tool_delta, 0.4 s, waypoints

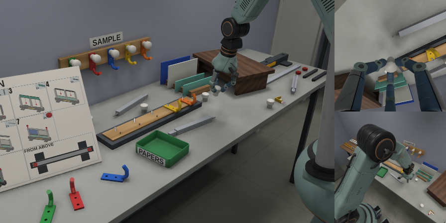R 216 541 1234, -11 98 18, -96 -15 24, 25, tips 0 -18 146, 18 10 146, -19 11 146. Base. Camera 662, 2 47 88, 100 -4 0

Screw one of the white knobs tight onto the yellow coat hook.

R511546498496499404486t500515493i480489489m521488488
